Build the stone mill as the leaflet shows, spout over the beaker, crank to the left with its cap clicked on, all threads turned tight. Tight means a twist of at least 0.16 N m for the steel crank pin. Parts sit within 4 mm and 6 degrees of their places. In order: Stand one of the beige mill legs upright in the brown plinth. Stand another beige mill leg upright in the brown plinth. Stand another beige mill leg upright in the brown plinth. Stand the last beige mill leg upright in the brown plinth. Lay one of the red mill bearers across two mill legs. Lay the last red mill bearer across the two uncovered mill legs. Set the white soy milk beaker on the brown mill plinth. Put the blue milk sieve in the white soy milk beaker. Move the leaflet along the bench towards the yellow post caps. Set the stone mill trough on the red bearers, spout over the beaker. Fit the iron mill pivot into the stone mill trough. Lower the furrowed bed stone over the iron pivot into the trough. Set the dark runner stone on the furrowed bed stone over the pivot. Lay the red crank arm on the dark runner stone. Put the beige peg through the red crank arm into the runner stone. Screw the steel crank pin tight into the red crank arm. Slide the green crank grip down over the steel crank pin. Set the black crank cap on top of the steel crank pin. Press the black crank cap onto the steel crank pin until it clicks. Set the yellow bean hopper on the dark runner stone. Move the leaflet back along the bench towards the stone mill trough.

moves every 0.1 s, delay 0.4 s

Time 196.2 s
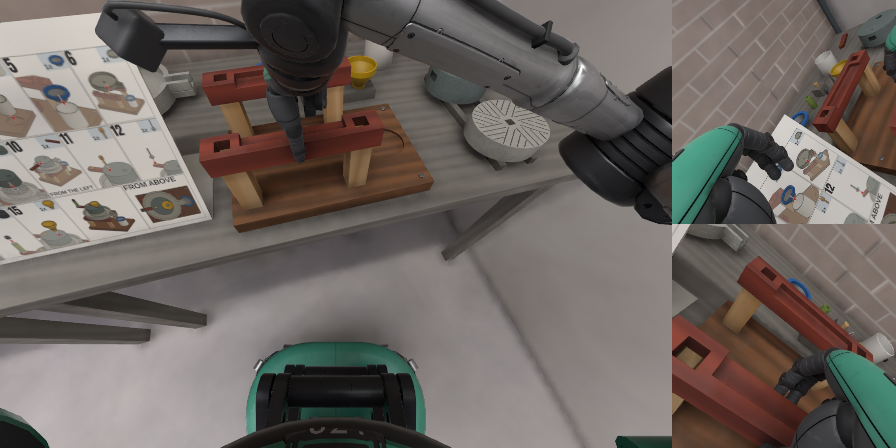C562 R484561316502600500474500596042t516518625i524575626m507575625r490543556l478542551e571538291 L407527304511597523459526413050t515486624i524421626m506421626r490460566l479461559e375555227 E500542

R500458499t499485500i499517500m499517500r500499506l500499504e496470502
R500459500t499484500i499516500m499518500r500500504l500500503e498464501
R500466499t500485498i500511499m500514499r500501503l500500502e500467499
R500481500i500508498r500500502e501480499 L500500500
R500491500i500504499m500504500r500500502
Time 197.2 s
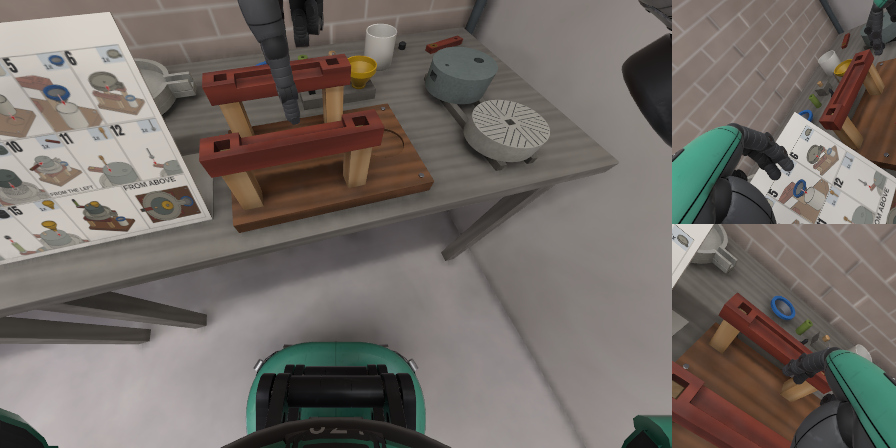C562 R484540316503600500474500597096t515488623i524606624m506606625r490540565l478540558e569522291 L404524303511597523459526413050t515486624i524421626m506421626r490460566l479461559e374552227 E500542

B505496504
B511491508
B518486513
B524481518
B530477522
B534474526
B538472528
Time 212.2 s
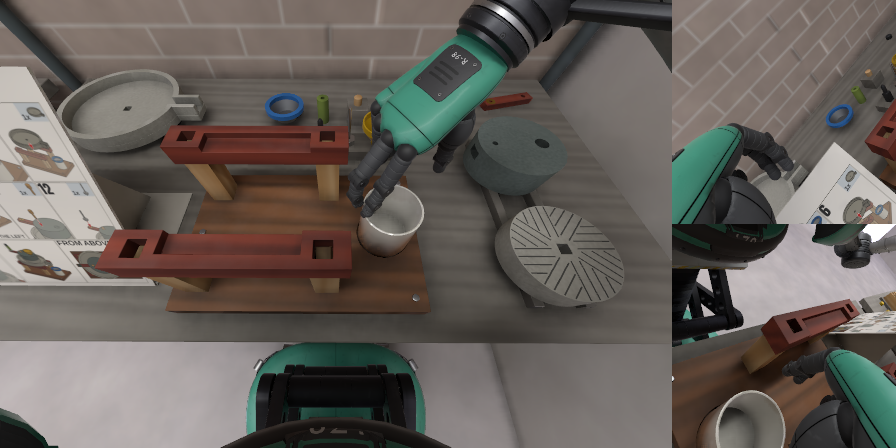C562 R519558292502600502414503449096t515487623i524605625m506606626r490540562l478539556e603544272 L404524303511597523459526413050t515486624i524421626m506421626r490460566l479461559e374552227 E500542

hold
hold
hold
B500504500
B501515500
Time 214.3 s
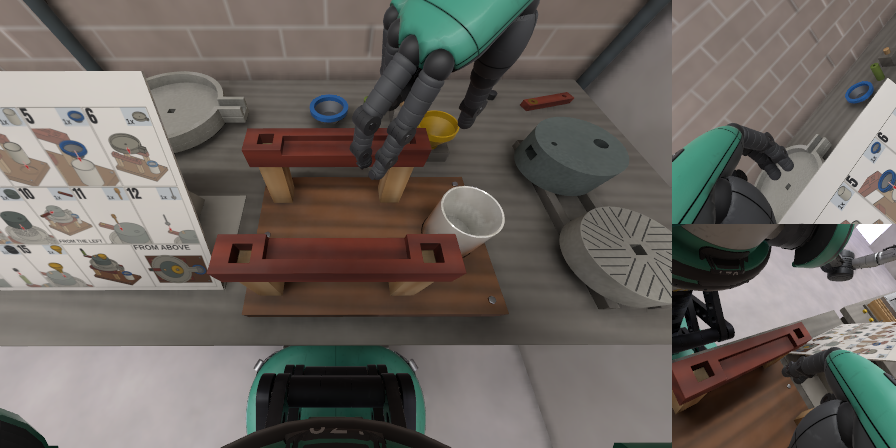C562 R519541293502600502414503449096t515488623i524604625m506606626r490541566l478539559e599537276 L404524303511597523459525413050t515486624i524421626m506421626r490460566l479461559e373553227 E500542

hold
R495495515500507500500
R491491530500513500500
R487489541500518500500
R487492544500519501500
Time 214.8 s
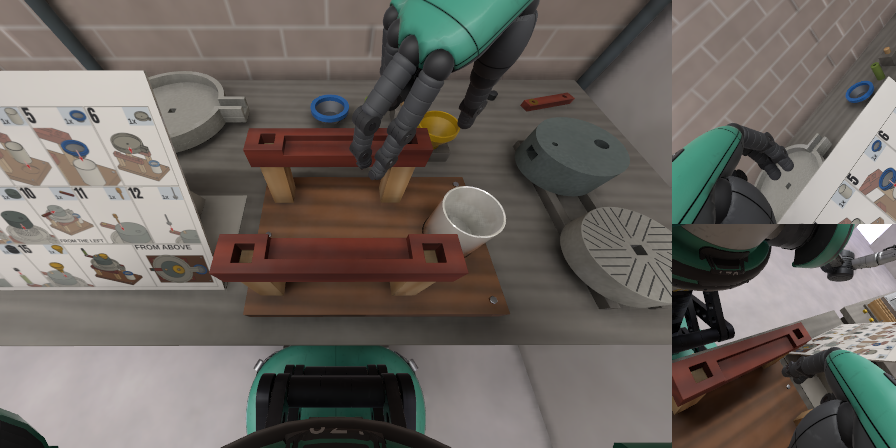C562 R519541293502600502414503449096t515488623i524604625m506606626r490541566l478539559e600537277 L404524303511597523459526413050t515486624i524421626m506421626r490460566l479461559e374553227 E500542

R487495546500520501500
R488498547501520500500
R487501547501520500500e486490509
R487504547501520500500
R488507546501521501500
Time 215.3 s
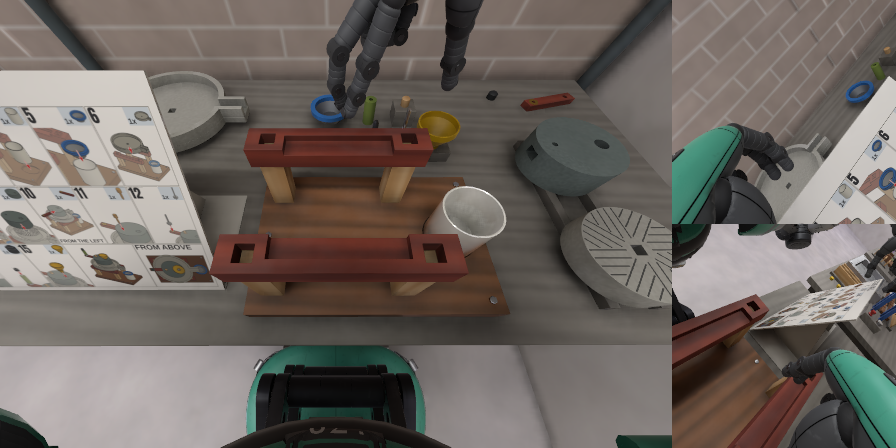C562 R514537309502600501404502472096t515488623i524604625m506606626r490541566l478539559e595534281 L404524303511597523459526413050t515486624i524421626m506421626r490460566l479461559e374553227 E500542

R488509546501521501500
R488512545501520501500
R487515545501520500500
R488518543501520500500
R489520542501520500500e483498506
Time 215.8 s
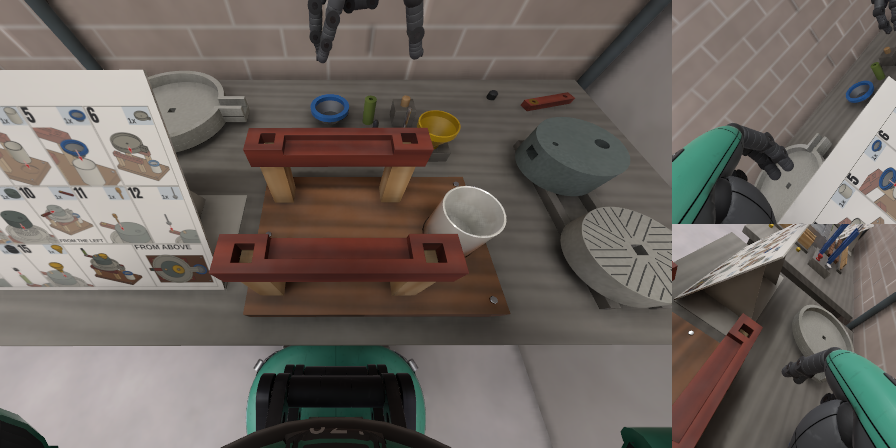C562 R509538330503600500400503503096t515488623i524604625m506606626r490541566l478539559e587530285 L404524303511597523459526413050t515486624i524421626m506421626r490460566l479461559e374552227 E500542

R489523541501520501500
R490526539501521501500
R490531536501521500500
R491533534501520500500
R491535531501520500500
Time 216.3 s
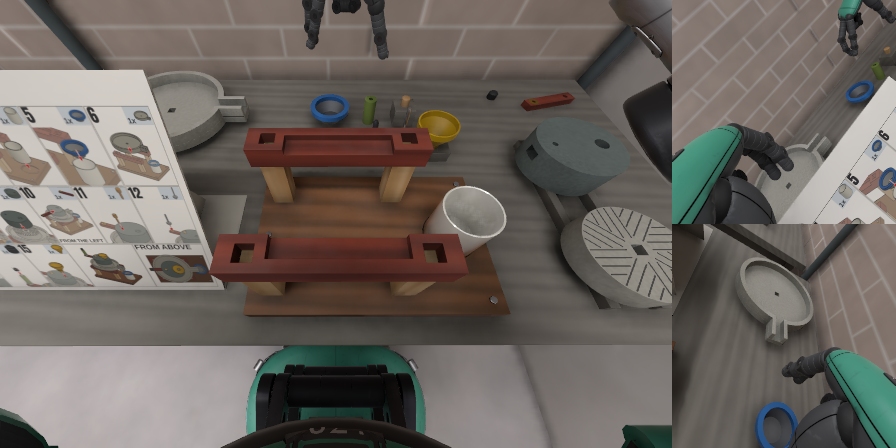C562 R503546352503600499407503537096t515488623i524604625m506606626r490541566l478539559e577530289 L404524303511597523459526413050t515486624i524421626m506421626r490460566l479461559e374552227 E500542

R492538528501520500500
R493540524501519500500
R495538520501518501500
R496533514501516501500e490508501
R497527510501512500500
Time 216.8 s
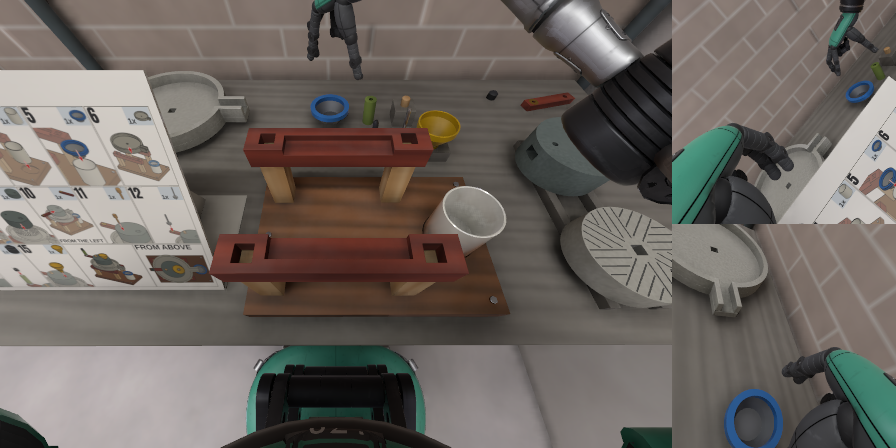C562 R497563371503600499428502569096t515488623i524604625m506606626r490541566l478539559e567532292 L404524303511597523459526413050t515486624i524421626m506421626r490460566l479461559e374553227 E500542

R498515505501507500500
R499506502
hold
hold
hold
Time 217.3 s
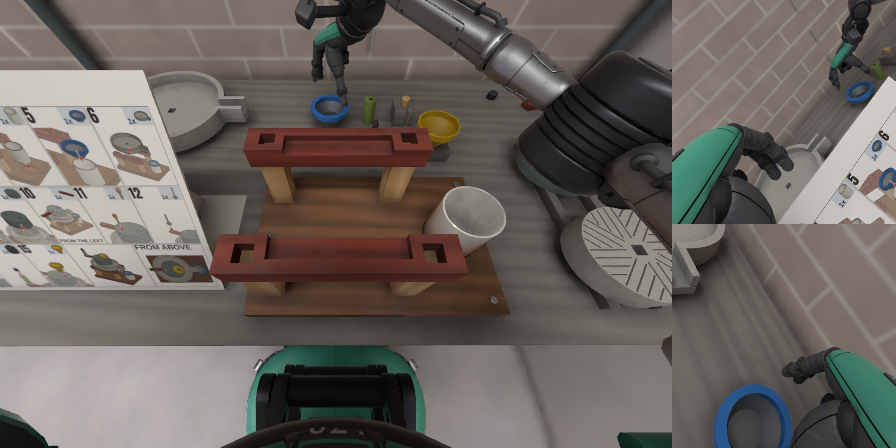C562 R495579379502600499447502585096t515488623i524604625m506606626r490541566l478539559e560537293 L404524303511597523459526413050t515486624i524421626m506421626r490460566l479461559e374552227 E500542

R501512499
R501524499
R501528499
R500521500
R499512500
hold
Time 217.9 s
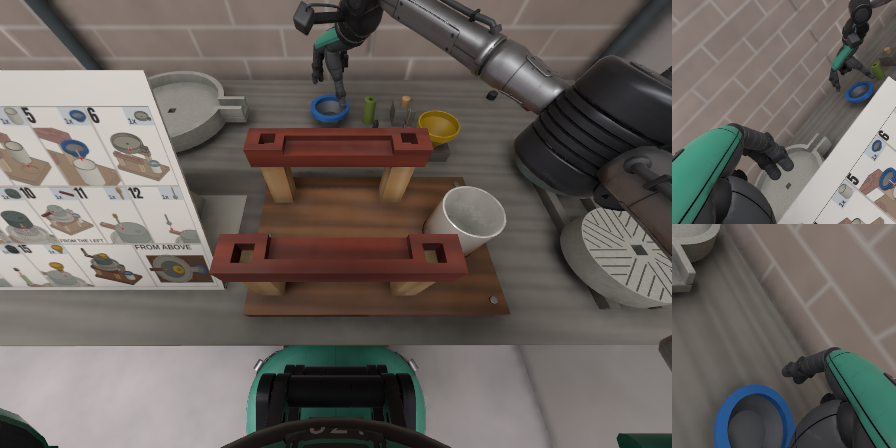C562 R495581379502600500449501586096t515488623i524604625m506606626r490541566l478539559e560538293 L404524303511597523459526413050t515486624i524421626m506421626r490460566l479461559e374553227 E500542

hold
hold
Rt500505502i500495501m500495500
Ri500495501
Ri500496500
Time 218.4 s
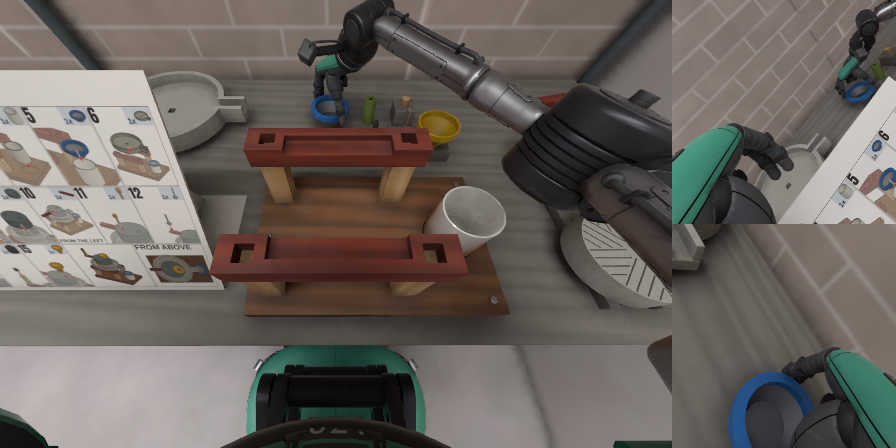C562 R495591379502600500449501586096t515488623i524604625m506606626r490541566l478539559e559543292 L404524303511597523459526413050t515486624i524421626m506421626r490460566l479461559e374553227 E500542

Rt500499500i500504499m500496500
Rm500496500
Rm500495500
Rm500495500
Rm501500500
Rt500507502i500497501m500499500
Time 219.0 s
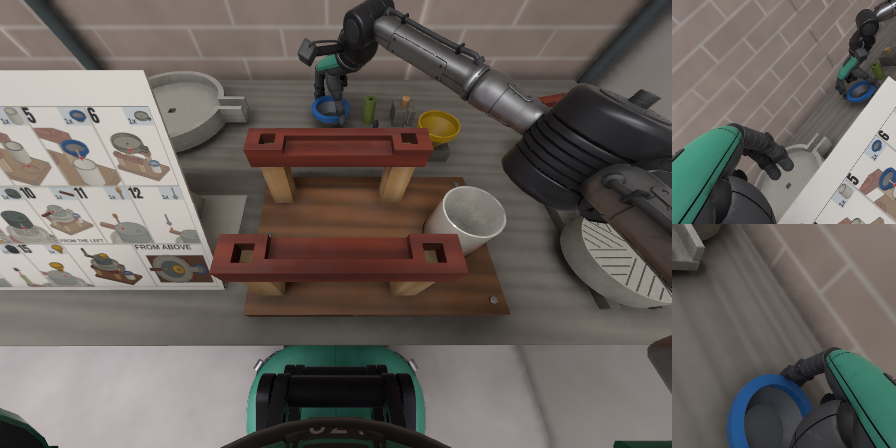C562 R495591379502600500449501586096t515487623i524601626m506600625r490541566l478539559e559542292 L404524303511597523459526413050t515486624i524421626m506421626r490460566l479461559e374553227 E500542

Rt500513503i500494501m500496500r500500497l501500498
Rt500516504i500493502m500493500
Rt499513503m500491500l501501497
R501494499t499515503i499493501m500487500r500500497
R502485498499498500500i499492501l501500498
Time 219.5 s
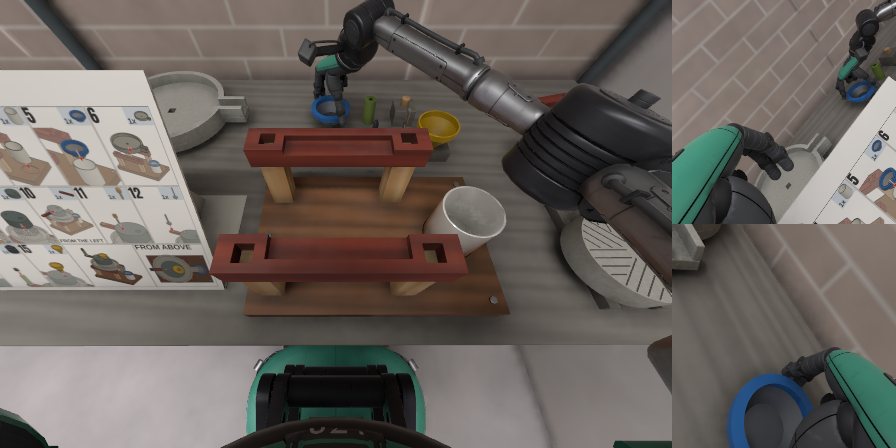C562 R495591379502600500449501586096t516489623i524603625m506598625r490541566l478539559e559543292 L404524303511597523459526413050t515486624i524421626m506421626r490460566l479461559e374553227 E500542

R504472495499494500500r500500497l500500498
R506460490500489500500i500495501r500500497l500500498
R509452485500484500500e520482499
R512450480500481500500r500501497l500501498
R515450475500480500500
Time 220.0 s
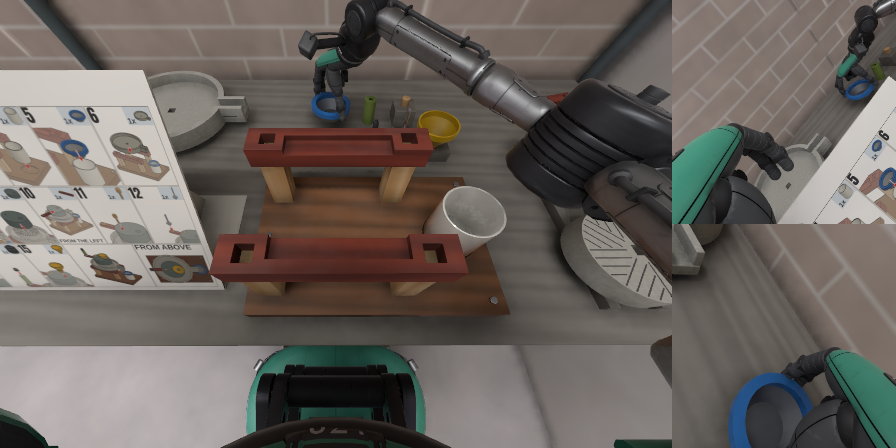C562 R495587378502600499447502585092t515491624i523598626m506597625r490541561l479540555e560542292 L404524303511597523459526413050t515486624i524421626m506421626r490460566l479461559e374552227 E500542

R518453471500480500500
R520457467499480500500r500501498l500501498
R522460464499480500500
R524464461499480500500
R525469459499480500500e528493489
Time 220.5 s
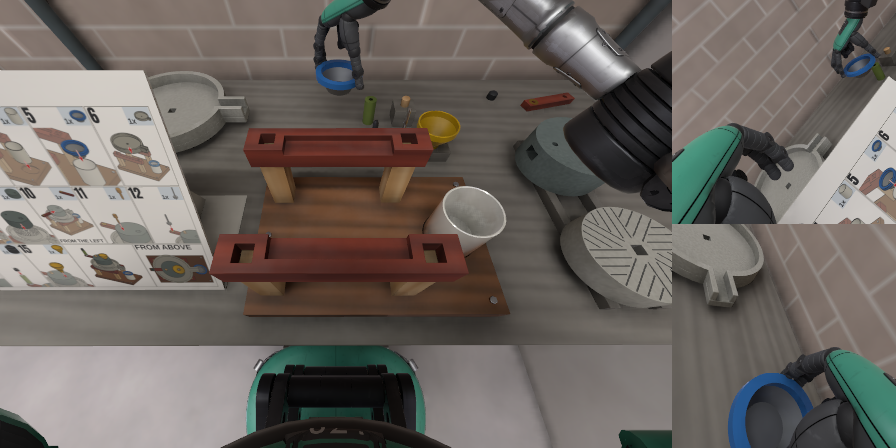C562 R500566371502600500428501569092t515491624i524599626m506597625r490541558l478541553e569534291 L404524303511597523459526413050t515486624i524421626m506421626r490460566l479461559e374553227 E500542

R527474456499480500500
R528478454499480500500
R529484453499480500500
R529489452499480500500
R530494451499480500500
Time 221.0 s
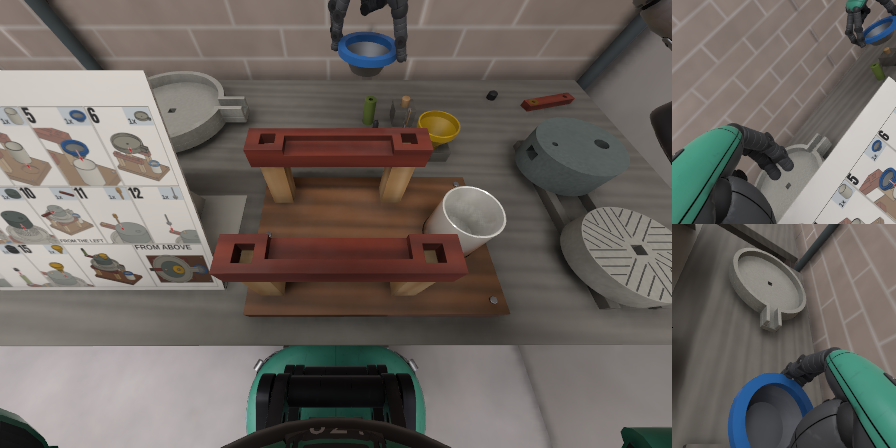C562 R512546351502600500407502537092t515491624i524599626m506597625r490542556l478542551e583531287 L404524303511597523459526413050t515486624i524421626m506421626r490460566l479461559e374553227 E500542

R530499450498480499500e529505477
R530505451498480499500
R529509452499480500500
R528516453499480500500
R528521454498480500500
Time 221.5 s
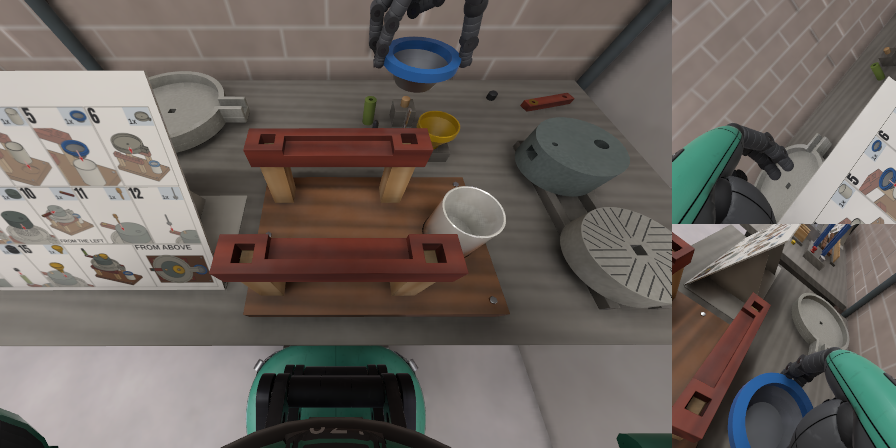C562 R527540327501600501400501504092t515491624i524599626m506597625r490542556l478542551e598533278 L404524303511597523459526413050t515486624i524421626m506421626r490460566l479461559e374553227 E500542

R525527458498481500500
R522532463499482500500
R518533470499484500500e517503470
R514529477499486500500
R508521486499490500500
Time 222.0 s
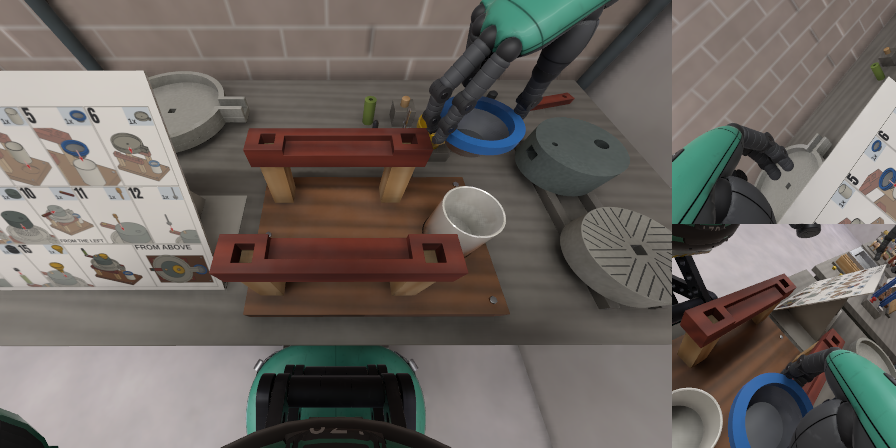C562 R540545306501600501404501473092t515491624i524599626m506597625r490542556l478542551e612537264 L404524303511597523459526413050t515486624i524421626m506421626r490460566l479461559e374553227 E500542

R503511493
hold
Rt500514503i499495501r500501500
hold
R500500500
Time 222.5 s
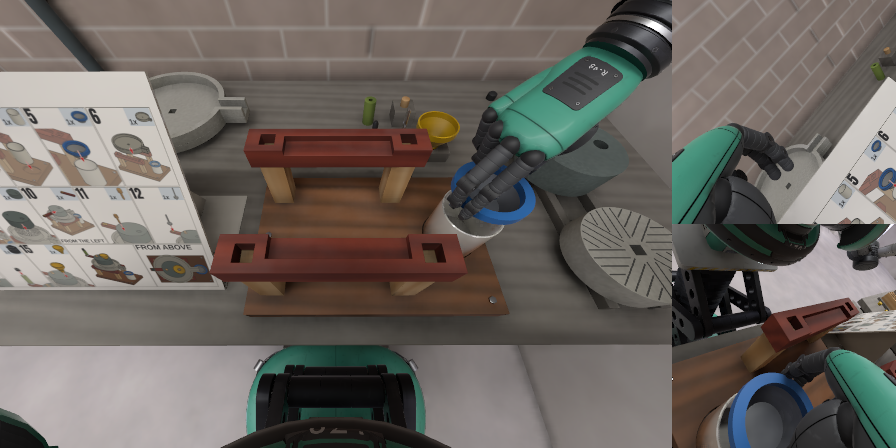C562 R548560292501600500414500449092t515491624i524599626m506597625r490542556l478542551e619539251 L404524303511597523459526413050t515486624i524421626m506421626r490460566l479461559e374553228 E500542

R500502500501500500500
R500504500502500500500
R500506499503500500500
R500506499
R500505499502500500500
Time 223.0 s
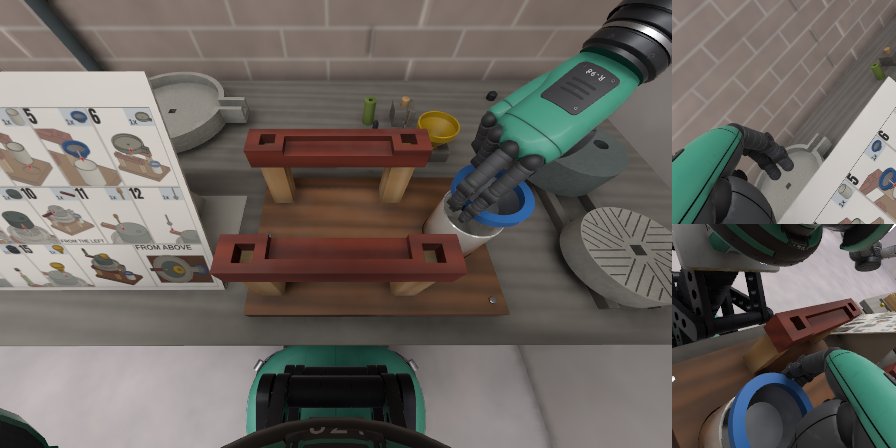C562 R548560291501600500414500448092t515491624i523599626m506597625r490543556l478542551e620540250 L404524303511597523459526413050t515486624i524421626m506421626r490460566l479461559e374553227 E500542

R500505499
R500506500
R500506500
R500506500
R500505499
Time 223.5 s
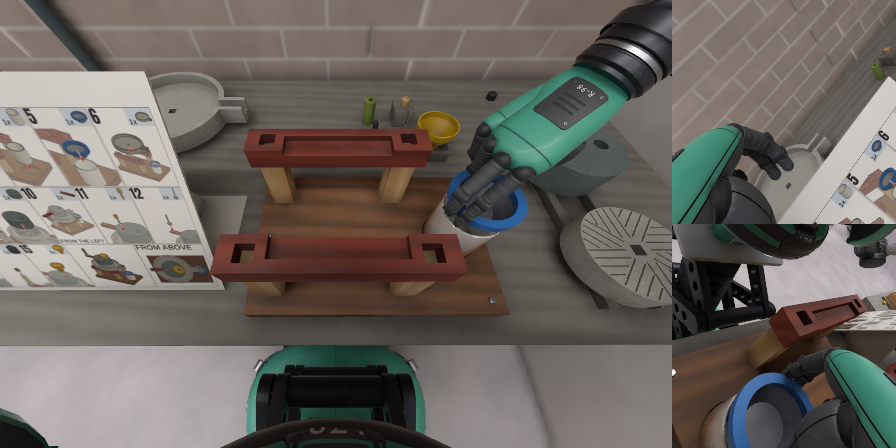C562 R548563291501600503414502448092t515491624i523599626m506597625r490543556l478542551e620540248 L404524303511597523459526413050t515486624i524421626m506421626r490460566l479461559e374553227 E500542

R500506499
R500506500
R500506500
R500505500
R500505500
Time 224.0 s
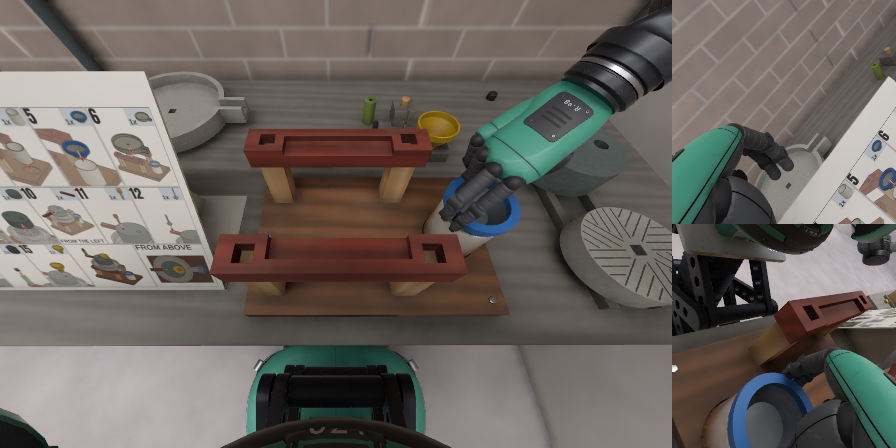C562 R548567291501600503414502448092t515491624i523599626m506597625r490543556l478542551e621540247 L404524303511597523459526413050t515486624i524421626m506421626r490460566l479461559e374553227 E500542

R500503500
hold
hold
Rt499508502i500497501m500493500
Rt500501500i500499500m500499500
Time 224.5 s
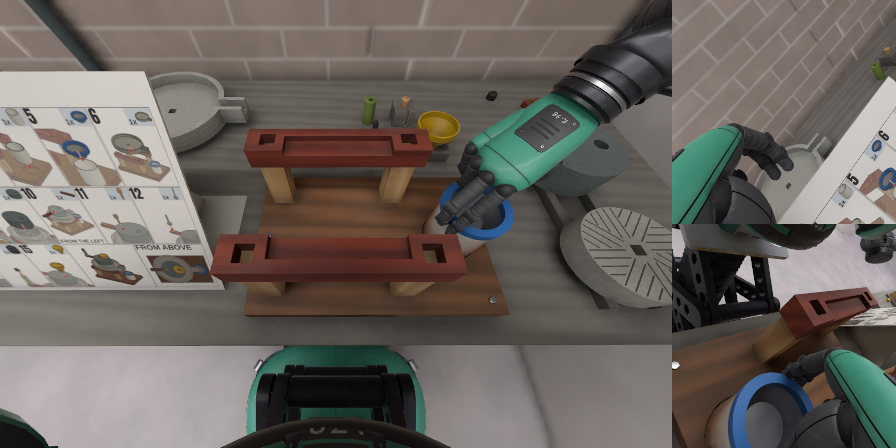C562 R548569291501600503415502448092t515491624i523599626m506597625r490543556l478542551e621541246 L404524303511597523459526413050t515486624i524421626m506421626r490460566l479461559e374553227 E500542

Rt500499500i500501500m500501500
Rt500499500i500502500m500502500
R500499500t500499500i500502500m500502500
R500497499t500498499i500502499m500503500
R500491499i500502499m500503500
R500484499m500503500
R500479499i500504499
R500479499m500504500r500499502l500499501
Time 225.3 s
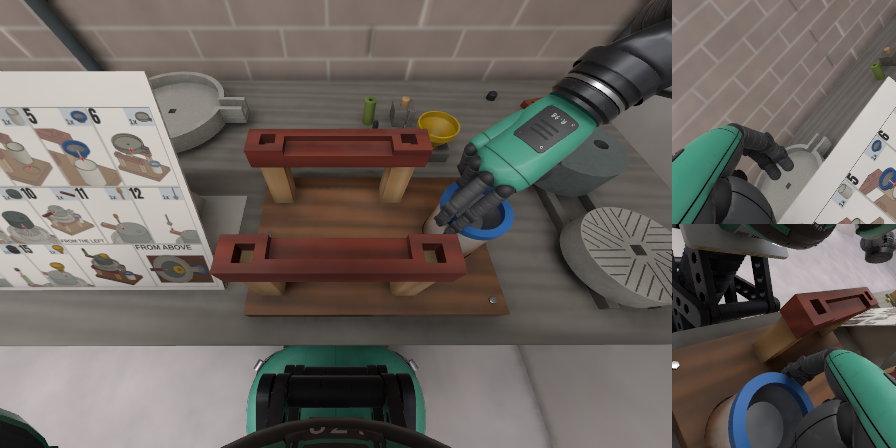C562 R548570291501600503414502448096t515488623i524602626m506599625r490543556l478542551e621541246 L404524303511597523459526413050t515486624i524421626m506421626r490460566l479461559e374553227 E500542

R500486499t500501501i500505499r500497503l501497503
Ri500503499r500498506l500499504
R500499500r500499504l501499503
Rr500500503l501500506
Rr500500502
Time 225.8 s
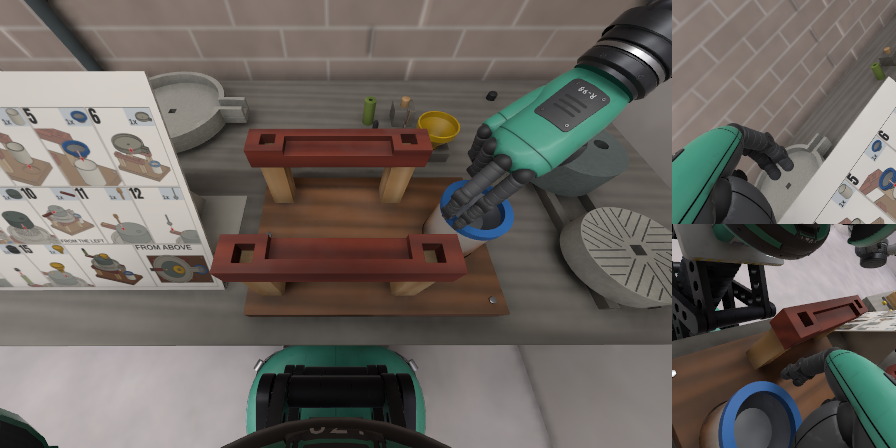C562 R548562291501600504414502448096t516486622i523602625m506603625r490543556l478542551e620540248 L404524303511597523459526413050t515486624i524421626m506421626r490460566l479461559e374553227 E500542

R500494494t499511502i500495501m500495500r500500505 L500493500
R500483484t499516502i500490501m500489500l500500502 L500480499
R500472476t500515501i500488501m500488500 L500469499
R500466470t500511500i500489500m500488500 L500466499
R501466470t500509500i500489500m500488500e506484488 L500470499
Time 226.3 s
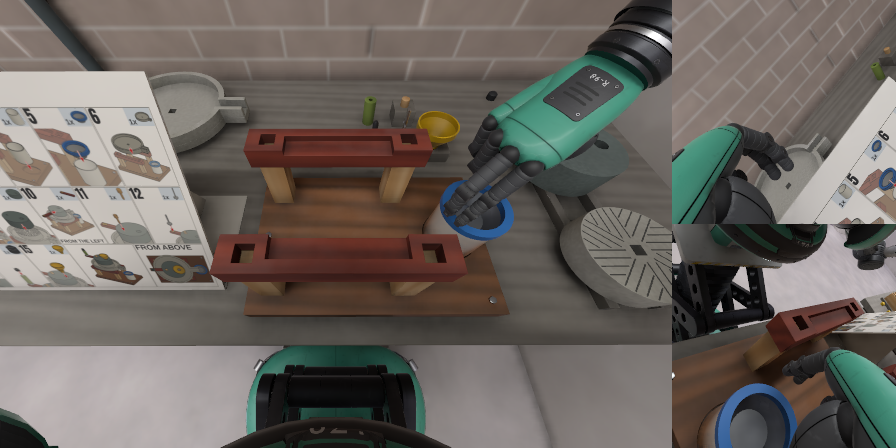C562 R548561291501600503414502448096t516487623i524606624m506606625r490540562l479539558e620539249 L404524303511597523459526413050t515486624i524421626m506421626r490460566l479461559e374553227 E500542

R501469472t500512500i500489500m500488500 L500474499
R500473476t500513500i500489500m500488500 L500482500
R500477479t500510500i500489500m500488500
R500484486t500509500i500489500m500488500
R500492493t500499500i500499500m500499500 L500500500
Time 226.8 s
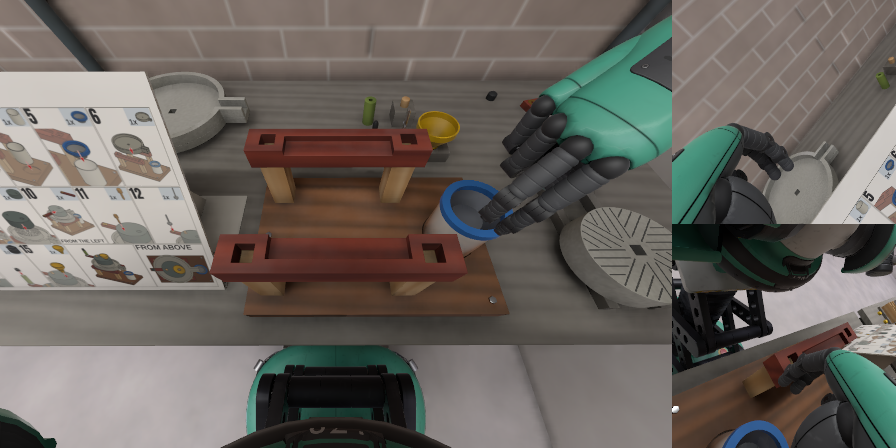C562 R548548280501600504414503448068t515506625i523589626m506590625r490541566l479539560e623534244 L404511303511597523459525413050t515486624i524421626m506421626r490460566l479461559e371539228 E500542

Rt500506499i500496499m500497499r500500498l500500499
R500500500t500502500i500496500m500497500r499500500l500499500
Rt500503499i500496499m500497499
Rt501507498i500495499m500495499r500500499l500500498
Rt500501500i500499500m501500500r501500500l500501500
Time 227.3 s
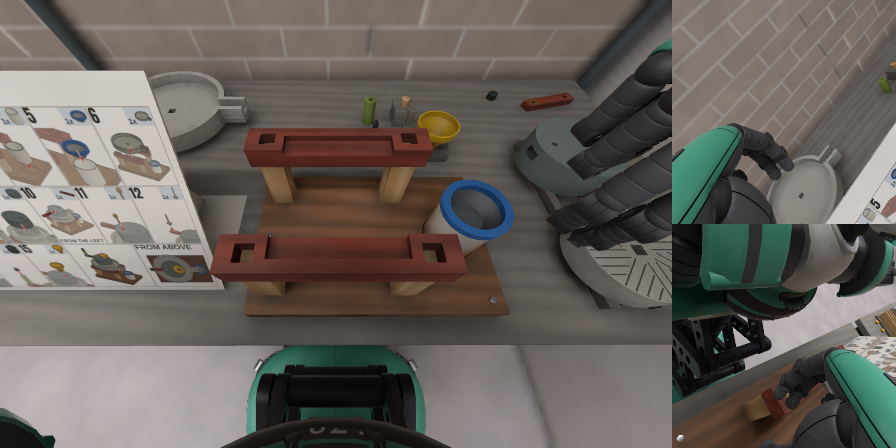C562 R548538271501600504414503449038t515521625i523574626m506573625r490541566l479539560e624530242 L404506303511597523459526413050t515486624i524421626m506421626r490460566l479461559e370534227 E500542

Rt500505499i500498500m500498500r500500499l500501499 B500502502
Rt500498501i500501501m500500501r500500501l501500501 B501509507
Rt500502500i500499500m500499500 B502520516
Rt500506499i500497499m500496499r500500498l501500498 B502531525
Rt500498500i501500500m500500501r500500501l500500501 B502541533
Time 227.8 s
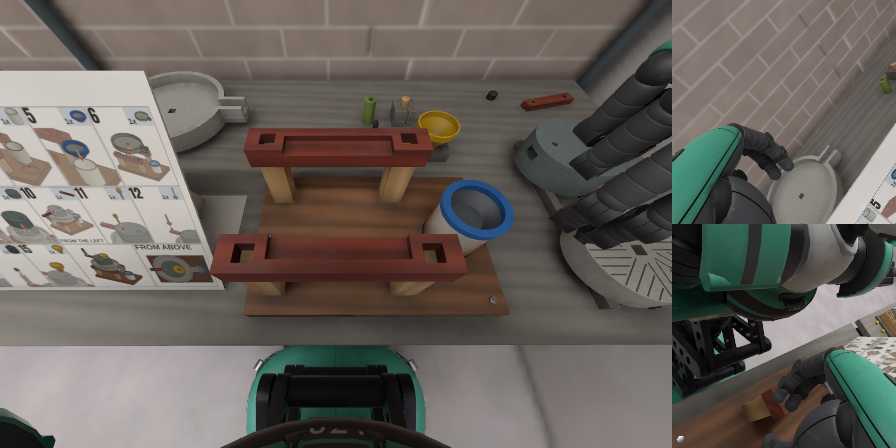C562 R548538271501600504414503448028t515527623i523569625m506569624r490540565l478539559e624530242 L404506303511597523459526413050t515486624i524421626m506421626r490460566l479461559e370534227 E500542

Rt500497501m500501501r500500501l500500501 B503550540
Ri500502501m500502501 B503557546
B503563551
B503567554
B503570557
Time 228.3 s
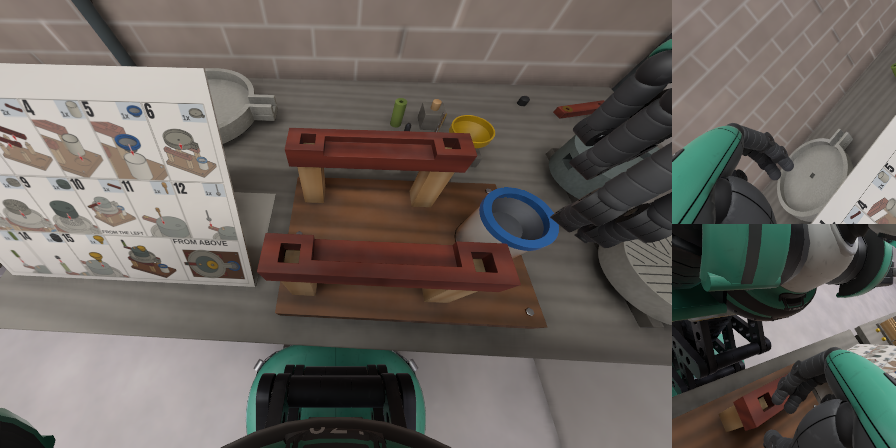C562 R548538271501600503414502449023t515529623i523568625m506567624r490540565l479539558e620530243 L404506303511597523459525413050t515486624i524421626m506421626r490460566l479461559e367534225 E500542

B503572558
B503572558
B503569556
B503565553
B503559548
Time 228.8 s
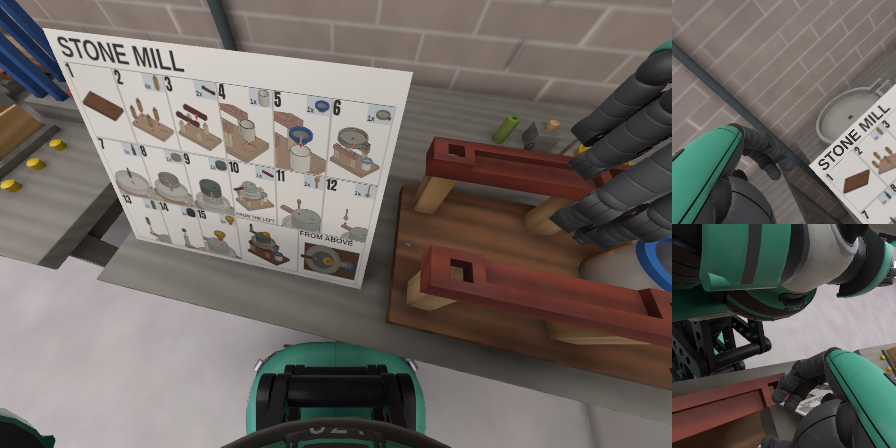C562 R548538271501600503414502448030t515525625i524569626m506569626r490540566l479539560e619530244 L404506303511597523459525413050t515486624i524421626m506421626r490460566l479461559e366534224 E500542

B503552543
B502544536
B502535528
B502524519
B502513511
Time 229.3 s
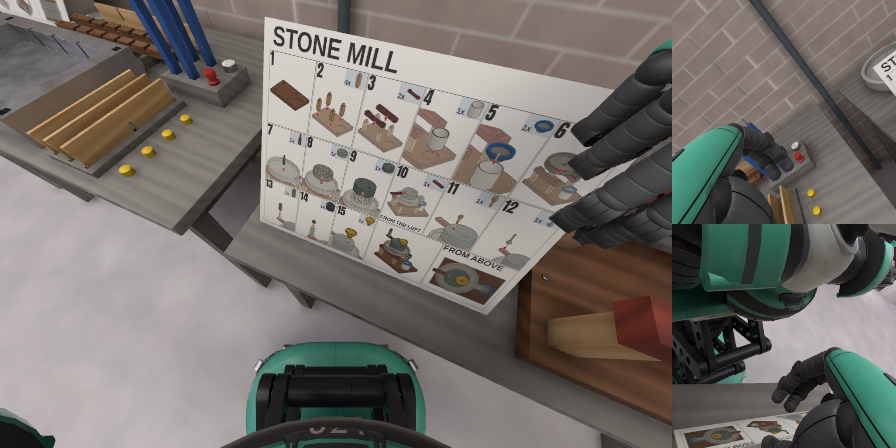C562 R548538271501600503414503448030t515525625i524569626m506569626r490540566l479539560e624531242 L404507303511597523459526413050t515486624i524421626m506421626r490460566l479461559e370534227 E500542

hold
hold
hold
hold
hold
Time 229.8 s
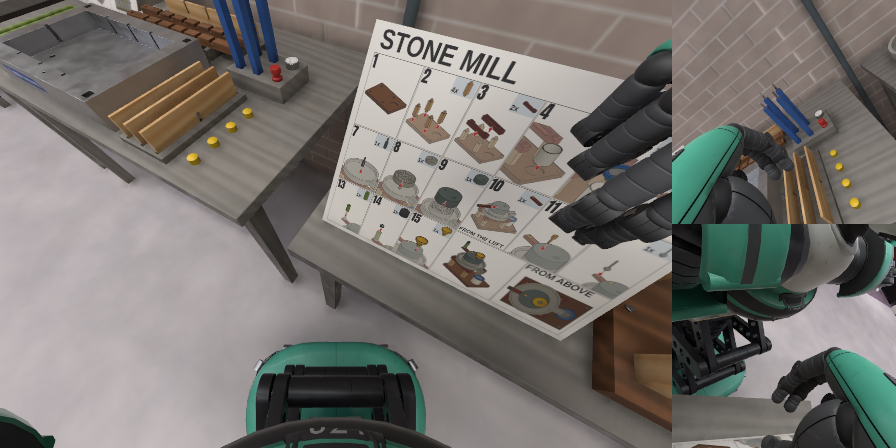C562 R548538271501600503414503448030t515525625i524569626m506569626r490540566l479539560e624531242 L404507303512597523459526413050t515486624i524421626m506421626r490460566l479461559e371534227 E500542

hold
hold
hold
R500493501498506500500
R500487503496513500500
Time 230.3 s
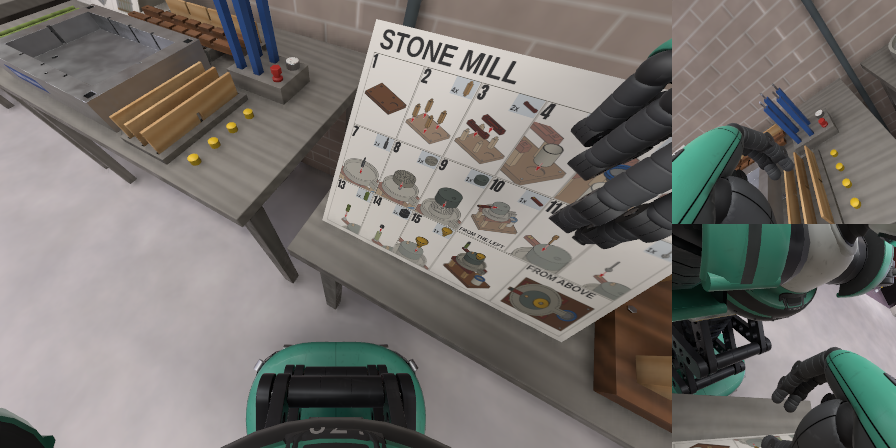C562 R548538271501600504414503448030t515525625i524569626m506569626r490540566l479539560e623531242 L404506303511597523459526413050t515486624i524421626m506421626r490460566l479461559e370534227 E500542

R501482504494518500500
R501481504493519499500
R501481505493519499500
R501481506494519499500
R502481506494519499500
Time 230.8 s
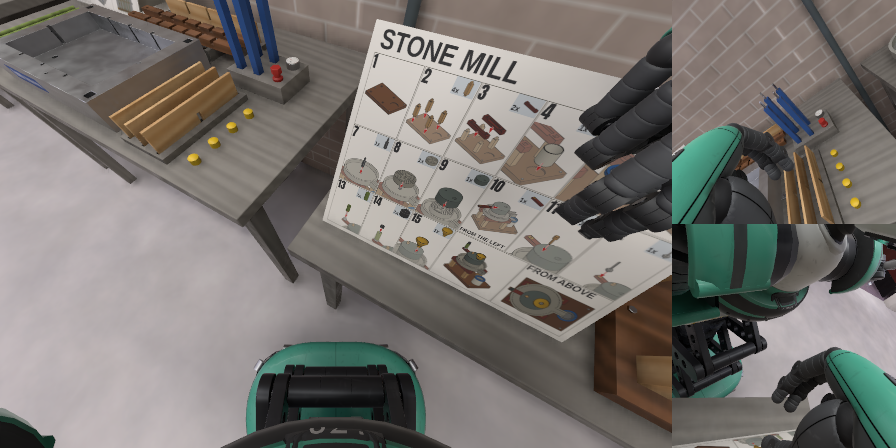C562 R548536271501600502412502453030t515525625i524569626m506569626r490540566l479539560e623530242 L404506303511597523459526413050t515486624i524421626m506421626r490460566l479461559e370534227 E500542

R502481506494519500500
R502481507493519500500
R502482508493520499500
R502482508494520499500
R502483508494519499500
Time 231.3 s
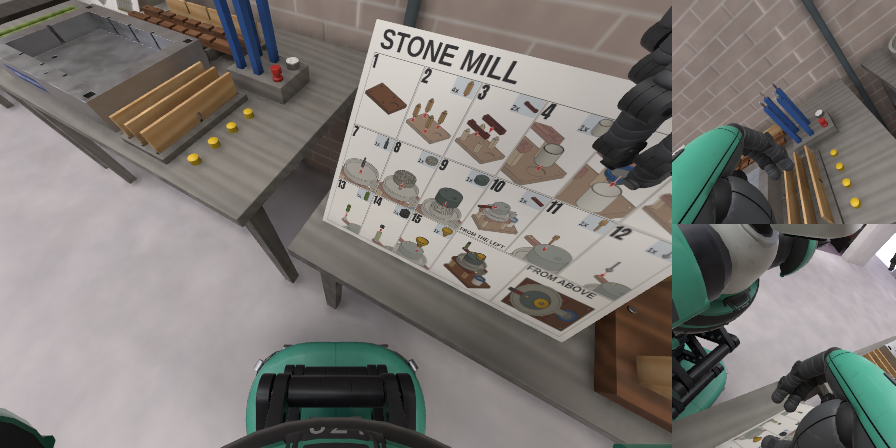C562 R549526274501599489401500488030t515525625i524569626m506569626r490540566l479539560e623528243 L404506303511597523459526413050t515486624i524421626m506421626r490460566l479461559e370534227 E500542

R503483509494519499500
R504483511494519499500
R504484512494519500500e498493504
R504485512493519500500e498491503
R504486513493519499500e497493506
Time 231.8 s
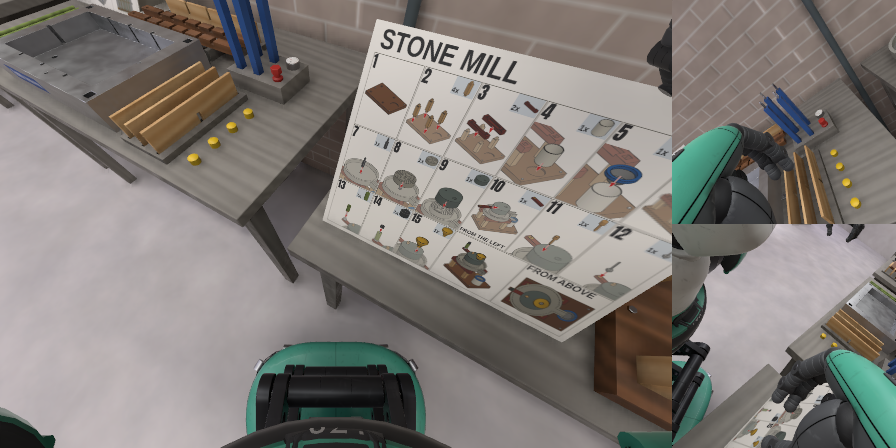C562 R550517278497598479402502522030t515525625i524569626m506569626r490540566l479539560e622526246 L404506303511597523459526413050t515486624i524421626m506421626r490460566l479461559e370534227 E500542

R504487514494519499500e496494508
R504489515494519499500e496495508
R505490516494519499500e497493505
R505491517494519499500e497494505
R505494517494519499500
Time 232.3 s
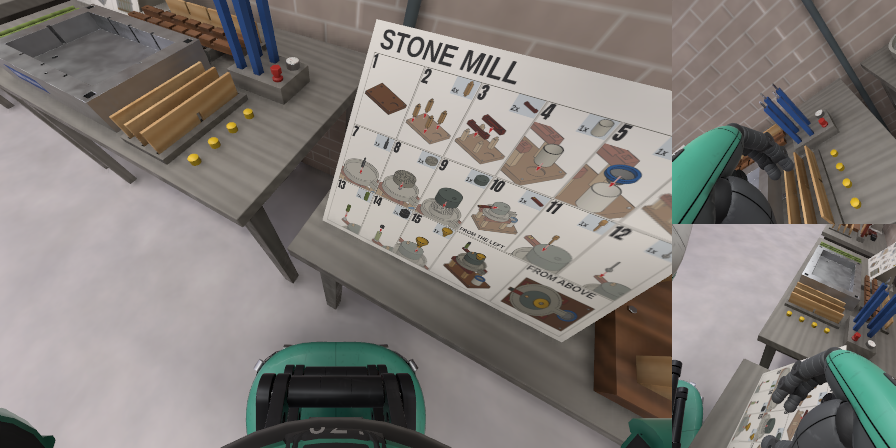C562 R551509283490595470415508553030t515525625i524569626m506569626r490540566l479539560e621523249 L404506303511597523459526413050t515486624i524421626m506421626r490460566l479461559e370534227 E500542

R505497518494519499500
R506500519494519499500
R506503518493520499500
R506505517493519499500
R505507516494519500500
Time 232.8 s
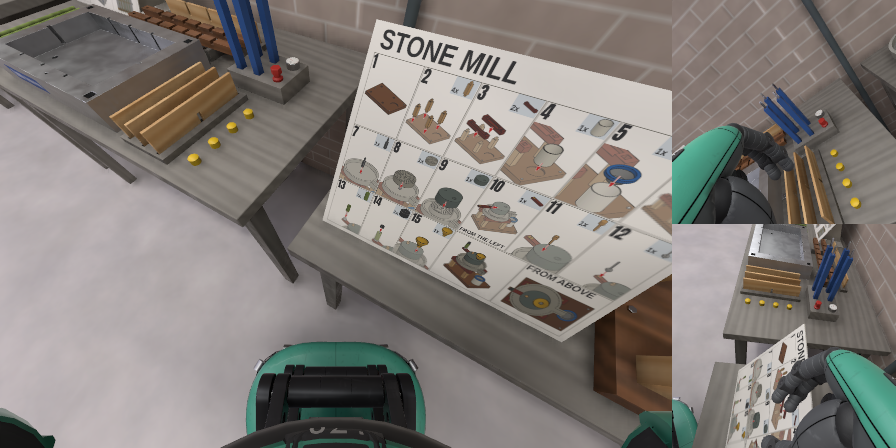C562 R553504292480591465438516576030t515525625i524569626m506569626r490540566l479539560e619520252 L404506303511597523459526413050t515486624i524421626m506421626r490460566l479461559e370534227 E500542

R505509516494519500500
R505512515494520499500
R504513513494519499500
R504514512494519499500
R504515511493519499500
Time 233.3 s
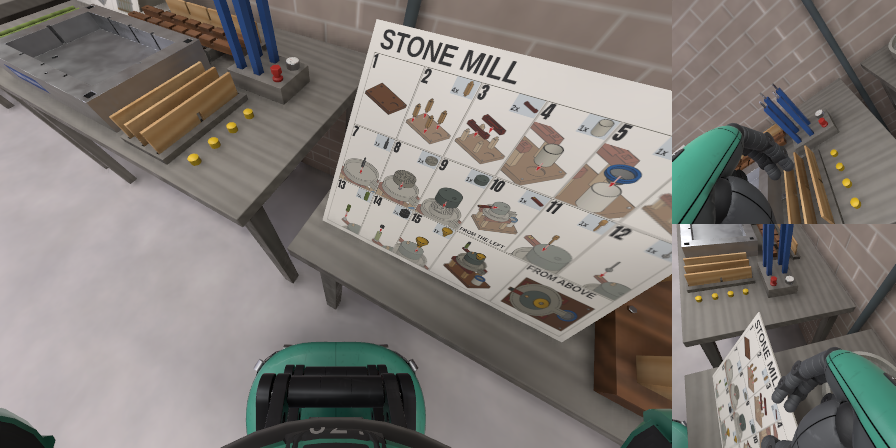C562 R556506301469588463467526590030t515525625i524569626m506569626r490540566l479539560e618519253 L404506303511597523459526413050t515486624i524421626m506421626r490460566l479461559e370534227 E500542

R504516509493519499500
R503517508494519499500
R503518507494519499500
R502518507494519499500
R502518506494519499500e502500496
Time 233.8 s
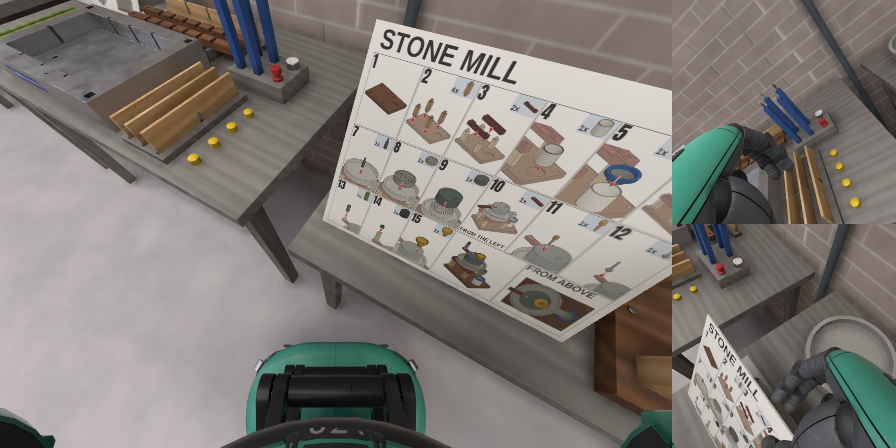C562 R557513307458584466499537593030t515525625i524569626m506569626r490540566l479539560e619520252 L404506303511597523459526413050t515486624i524421626m506421626r490460566l479461559e370534227 E500542

R502516504494517499500
R502514503495515499500
R501511502496511500500
R500506501498507500500
hold
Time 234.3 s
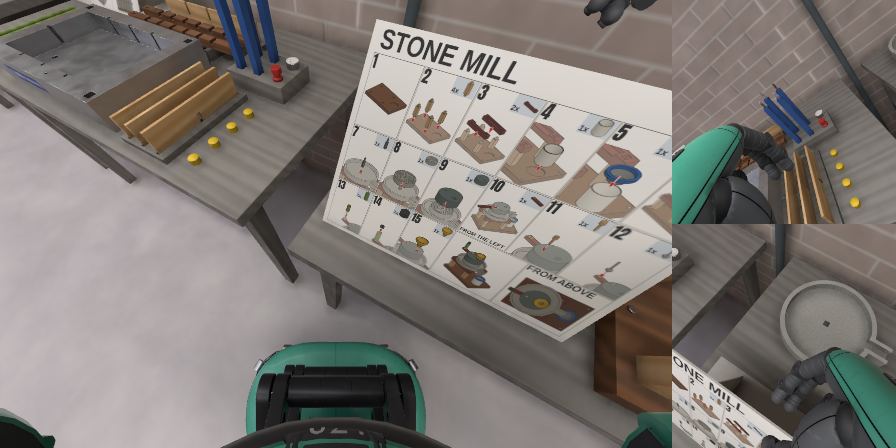C562 R558522311449582473529546584030t515525625i524569626m506569626r490540566l479539560e620522250 L404506303511597523459526413050t515486624i524421626m506421626r490460566l479461559e370534227 E500542

hold
hold
R498511492
R496522485
R496526484
